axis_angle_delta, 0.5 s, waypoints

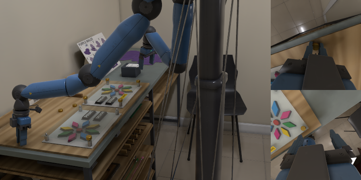R 398 -437 972, 21 -15 -97, -27 -96 9, 94. L 614 450 847, 7 16 -98, 93 -38 0, 24. Base. Camera -429 1335 1533, 43 -83 -35, -90 -44 -5

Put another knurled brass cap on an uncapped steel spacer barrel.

left position: -0.3 -0.1 3.0; gripper: 1.7
base: 0.0 0.0 0.0
